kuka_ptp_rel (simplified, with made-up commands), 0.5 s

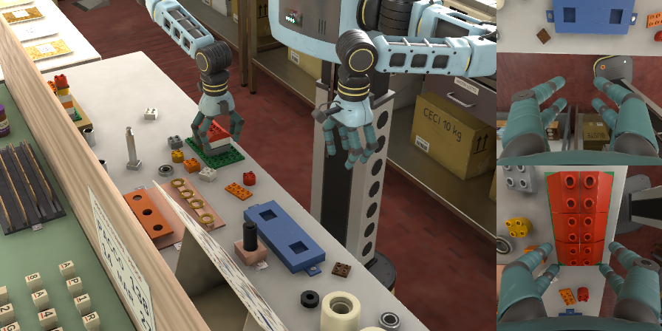R joints 91 30 -110 114 -97 71 100, 376 -61 54, 0 1 -100, -97 26 0, 78, tips 18 -45 131, 19 49 131, -19 39 131, -19 -39 131. L joints 94 84 -86 123 -85 96 -66, 380 340 195, 0 0 -100, -25 -97 0, 40, tips 19 28 131, 19 -28 131, -19 -28 131, -19 28 131. Torso joints 756. Base. Camera 1256 957 899, -57 -59 -57, -71 70 -2

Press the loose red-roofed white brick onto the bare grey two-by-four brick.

R: PTP_REL {A1 0.41, A2 9.95, A3 2.80, A4 8.11, A5 -2.43, A6 -6.60, A7 -1.26}
R: GRIP(47.9)
R: SET_thumb({thumb_x 0.0, thumb_y 12.1, thumb_z 0.0})
R: SET_index({index_x 0.0, index_y -14.1, index_z 0.0})
R: SET_middle({middle_x 0.0, middle_y -13.1, middle_z 0.1})
R: SET_ring({ring_x 0.0, ring_y 12.2, ring_z 0.0})
L: GRIP(39.3)
